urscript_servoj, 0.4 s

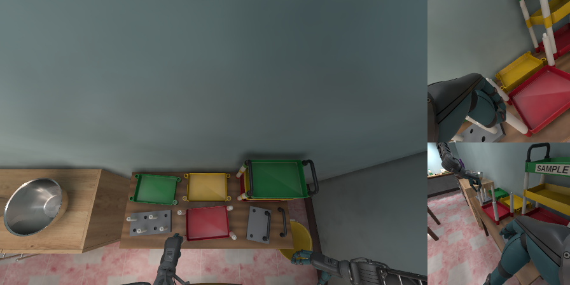R joints 0 79 -94 88 7 37 51, -21 -380 214, -50 36 -78, 69 71 -11, 96, tips 15 -12 123, 21 106 124, 4 106 125, -13 107 122. L joints -15 46 -83 106 -56 -68 111, 80 156 182, 5 0 -100, -100 0 -5, 2, tips 15 -36 124, 23 -53 125, 6 -52 123, -10 -43 56. Torso joints 661. Base. Head 0 69. Camera 216 0 1079, 36 0 -93, 0 -100 0
servoj([-0.0045, 1.3739, -1.6400, 1.5337, 0.1230, 0.6489, 0.8837]) # right
rq_move(0) # right
set_thumb([0.015, -0.012, 0.123]) # right
set_index([0.021, 0.106, 0.124]) # right
set_middle([0.004, 0.106, 0.125]) # right
set_ring([-0.013, 0.107, 0.122]) # right
servoj([-0.2671, 0.7992, -1.4503, 1.8525, -0.9721, -1.1820, 1.9416]) # left
rq_move(250) # left
set_thumb([0.015, -0.036, 0.124]) # left
set_index([0.023, -0.053, 0.125]) # left
set_middle([0.006, -0.052, 0.123]) # left
set_ring([-0.010, -0.043, 0.056]) # left
set_torso([0.661])
set_base([0.000, 0.000, 0.0000])
set_head([0.0008, 1.2000])

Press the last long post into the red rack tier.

servoj([-0.0054, 1.3808, -1.6403, 1.5423, 0.1237, 0.6472, 0.8822]) # right
servoj([-0.2709, 0.7968, -1.4461, 1.8387, -0.9630, -1.1769, 1.9383]) # left
rq_move(255) # left
set_thumb([0.016, -0.047, 0.121]) # left
set_index([0.022, -0.051, 0.123]) # left
set_middle([0.005, -0.048, 0.122]) # left
set_torso([0.659])
set_base([0.000, 0.000, 0.0003])
set_head([-0.0021, 1.2000])
